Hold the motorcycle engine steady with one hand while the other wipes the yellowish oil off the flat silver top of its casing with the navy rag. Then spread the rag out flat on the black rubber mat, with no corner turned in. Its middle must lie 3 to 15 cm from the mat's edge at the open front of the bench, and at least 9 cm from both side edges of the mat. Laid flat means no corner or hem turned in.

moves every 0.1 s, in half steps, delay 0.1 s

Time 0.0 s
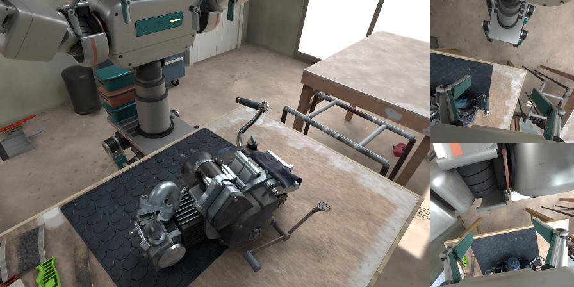C540 R417572466500600500572500570144e363539409 L500572482500600500572500570144e549531546

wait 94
R500502500 L500504500
R503514497502500501500e506516493 L503518497502500501500e509518492
R506534495501500502500e517534484 L506538495501500502500e517540484
R506554493503500503500e526554474 L506558493503500503500e526560476
R506564493e529560471 L506568493e531568474
R507560492503500503500e529560471 L503558497e526560474
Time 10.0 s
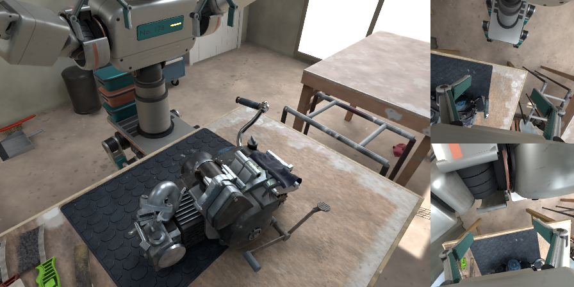C540 R418577465499600501572500570144e366545407 L500579481499600501572500570144e552537544

R512562487507500506500e535566467 L498548501e524556476
R523568478513500512500e541578460 L497544503e524554476
R527568473515500513500e546580457 L499540502e520554475
R518546480510500509500e534558469 L500526500500500500500e515538479
L497506503
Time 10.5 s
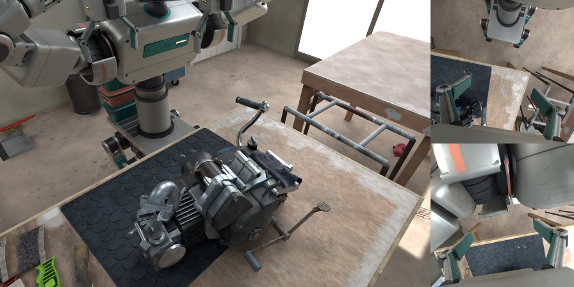C540 R421592461493599508572500570144e374560399 L501591481498600501571500570144e558550538

L494498505
hold
hold
hold
R500500500498502499460 L500500500500498500460
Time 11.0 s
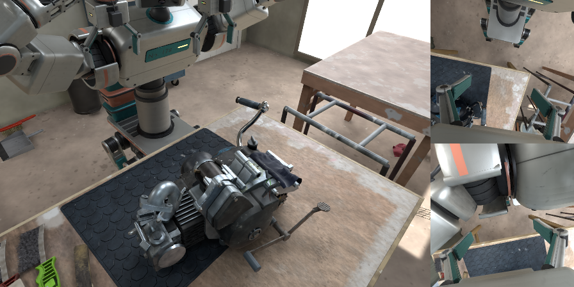C540 R422595460491599509572500570144e376564397 L500591481499600501572500570144e559552537

R502498499492510498460e491486510 L503500497498490501460
R511500493487522496460 L511502491494480505460
R519502485485532495500 L523504480493470508500
R527500479485540494460e489478516 L531500474493464510460
R535500473487544494460e492480512 L537500467493460510460
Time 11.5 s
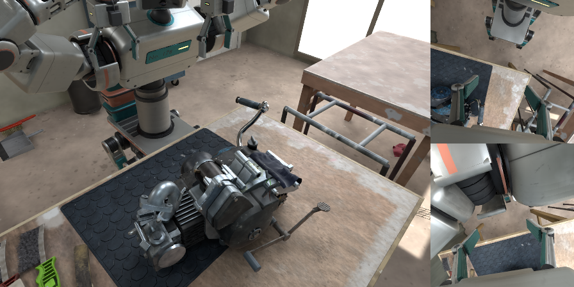C540 R424595459494600504579503561105e375561398 L502592480496600498564504577104e561555537

R544500465489544495460 L541502462493458510460
R554502458491544495460 L546504457492458512460
R559502455491544495466 L546504457494460513463
R562500454492546493500 L546502459494460513500
R562498454493546494500 L546502459494460513500
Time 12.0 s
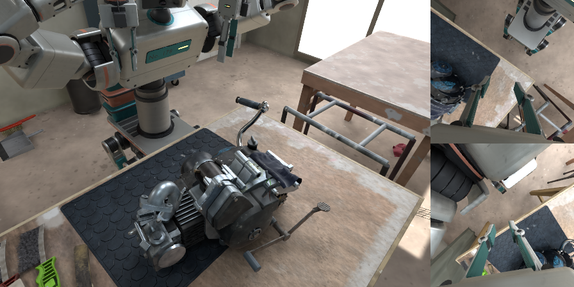C540 R434595451497600497595504531026e377558400 L511592472489599491537512592060e566560539

R562500454493544494500 L546502459495460515500
R562500454493544494500 L546504459495460515500
R562500454493544494500 L546502459495460515500
R562500454494544492500 L545502461497460516500
R562500454494544492500 L546502459497460516500
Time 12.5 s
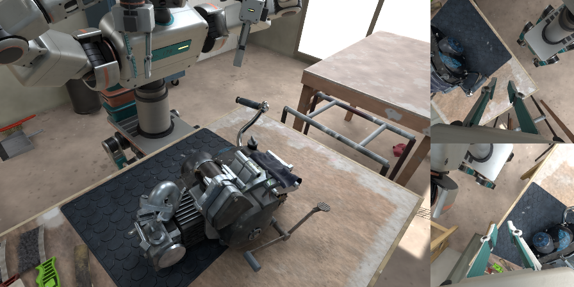C540 R447595441499600493600501497027e383557400 L521592463482597483505518598031e570566540

R560502451494544492500 L544504459499460518500
R562500452496546493500 L544502459499460518500
R562500454496546493500 L546500459499460518500
R562500454496546493500 L546500459499460518500
R562500454496544493500 L546502459501462519500
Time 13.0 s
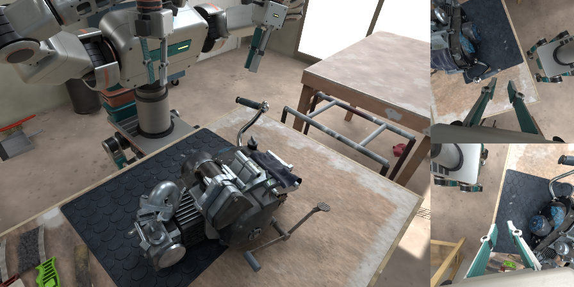C540 R461595431501599490593495463027e390556400 L531592454475594476472517595031e572572539

R562500454497544491500 L546504459500462521500
R562500454497544491500 L546502459502462521500
R560500453497544491500 L546502459502462521500
R560500453497544491500 L544502459502464521500
R562500454497544491500 L544502459502464521500
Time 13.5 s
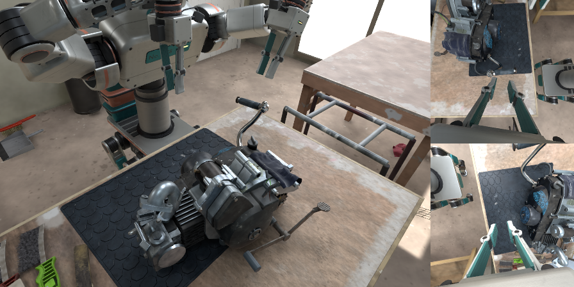C540 R475595420503599487574489434027e398556400 L541593445468590469444509582031e573577537

R562500454497544491500 L544502459503464524500
R562502454497544491500 L546502459503464524500e496524478
R560500453498544491500 L546506459505464525500
R562500454499544489500 L542512458505464525500
R562500454499544489500 L540516458505466525500
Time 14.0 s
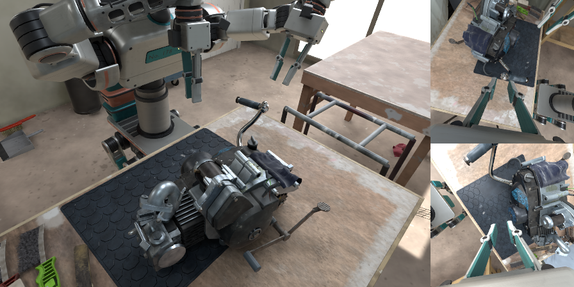C540 R488595410504599484547484413027e408556401 L551593436462584462423494564031e572581533

R562502454497544489500 L535522458505466525500
R562500454497544489500 L529528459507466527500
R562500454497544489500 L522534461507466527500
R562500454499544489500 L519538464507468527500
R562500454499544489500 L514542467508468528500
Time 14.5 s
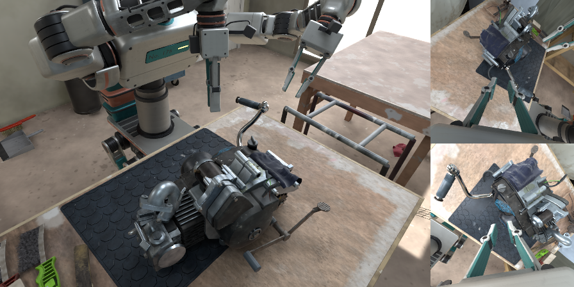C540 R502595400506598482513482403027e419558403 L558598426456578455413475541031e571587528

R562500454499544489500 L507544469508470529500
R560500453499544489500 L502546471508470529500
R562500454499544489500 L501548475508470529500
R562500454499544489500 L501548477510470530500
R562500454500544487500 L499548477510470530500
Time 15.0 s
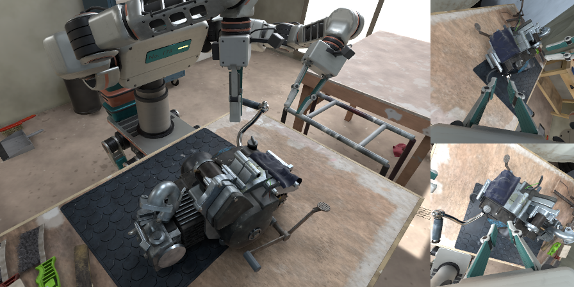C540 R516594389506598481478482404027e433559409 L560608420451571449414453518031e571597526

R557504454500544487500 L497548474511472533500
R552508457498544487500 L495548474511472533500
R546520459497542489500 L491546474511474533500
R538530463499542489500 L487542475511474533500
R529540467500544487500 L481538473511476533500
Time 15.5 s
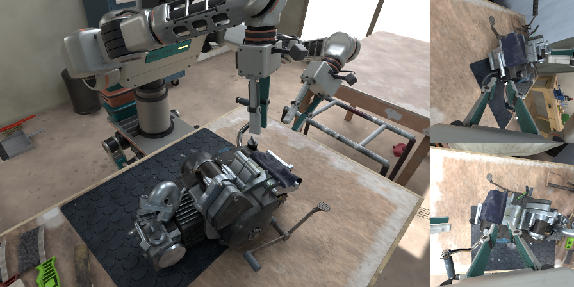C540 R528596380508597478446486417027e448563418 L559619414446563444426433495031e571609526

R521548471500544487500 L479534473513476533500
R516544475500542487500 L477530472512478531500
R512538481501538490500 L476526474512480529500
R508526486500530492500 L481522480510484524500
R505518491500520494500 L486514485505488518500
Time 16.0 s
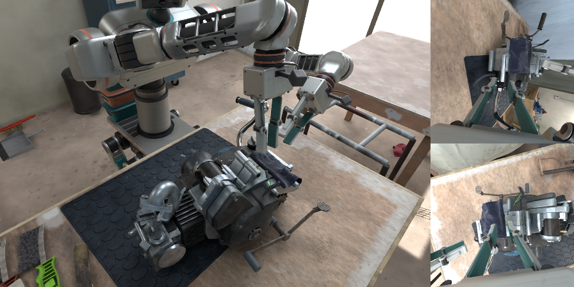C540 R533605373509597476421492439027e453570418 L555626408442555440447418477031e568618524

R502510494499512496500 L492510491503494509500
L497504497
R500502500
hold
hold
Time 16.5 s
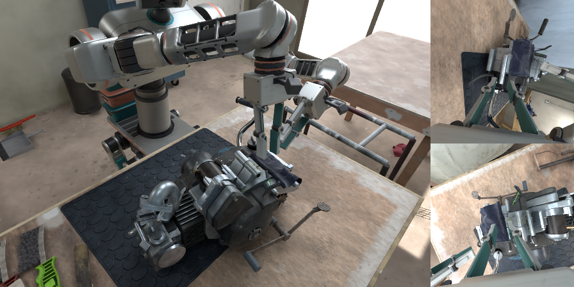C540 R533608372509596475415494447027e453571417 L553628406441552438455415472031e567621523

R501510498502500501500 L495506494
R499522496 L488510490
R499536496504500501500 L480518482
R500542494506500502500 L475522478
R500540494 L472524475
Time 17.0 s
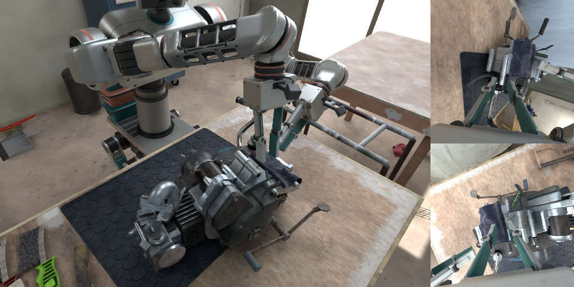C540 R533611372509597476415495447027e452573416 L551630405441552438455415472031e566621522

R499534496503500503500 L471522477500498500500
R499520496 L475520478
L480516484
R500502500 L488510490
hold
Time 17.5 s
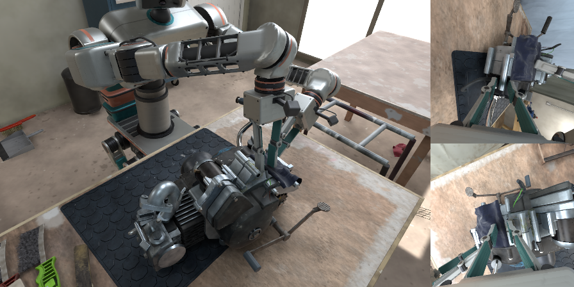C540 R533617371507597479416495447027e453576415 L545634400441552438455415471031e563624519

hold
hold
hold
hold
L500500500
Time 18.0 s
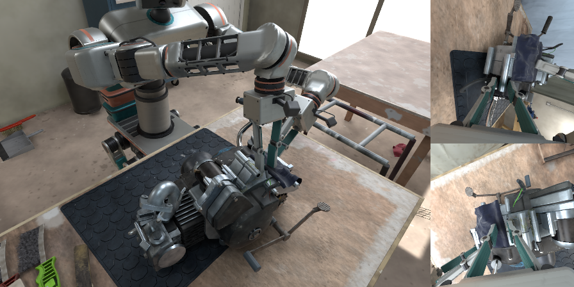C540 R533617371507597479416495447027e453576415 L545635399441552438455415471031e562624518

L500500500500500500469
hold
hold
L502502501500500500500
hold
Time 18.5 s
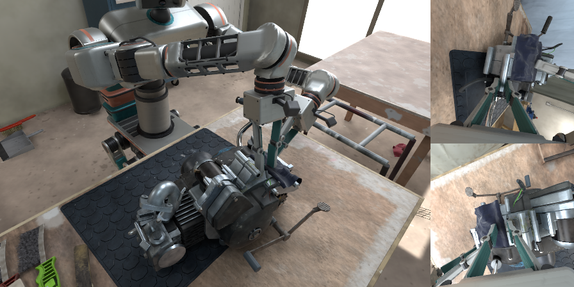C540 R533617371507597479416495447027e453576415 L545635399441552438456415471017e562624518

hold
hold
hold
hold
hold
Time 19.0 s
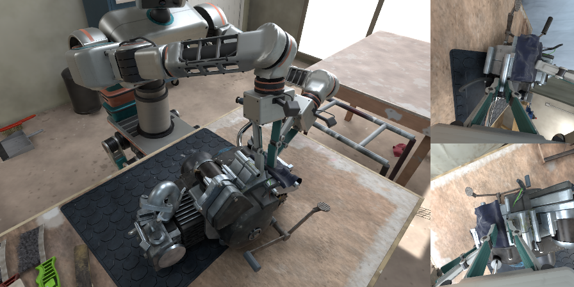C540 R533617371507597479416495447027e453576415 L545635399441552438456415470017e562624518

R501502498
R501506498
R501508498
R501510498500500500472
hold
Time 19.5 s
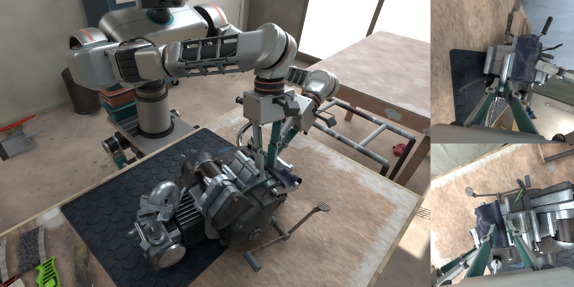C540 R533617371507597479416495447027e453576415 L545635399441552438456415470017e562624518

hold
R504508499
hold
hold
R501506496500500500500
